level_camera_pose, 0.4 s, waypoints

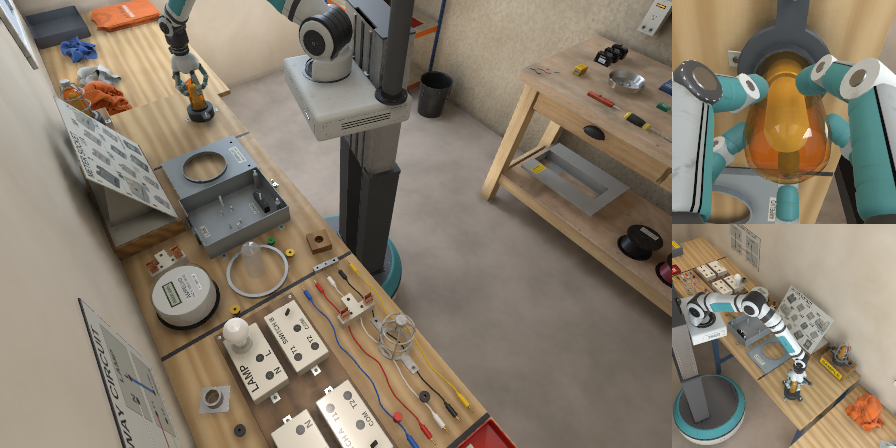R -558 883 1380, 0 100 1, 97 0 -25, 53, tips 0 -31 146, 30 -15 147, 26 25 147, -18 31 146, -32 -8 146. Base. Camera 1889, 0 78 62, 100 0 0
R360721595500600501597500475053t500500500i500500500m500500500r500500500l500500500 B500500500

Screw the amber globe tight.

R360721595500600500597500475038t501509497i491515495m480495494r498485496l513494496
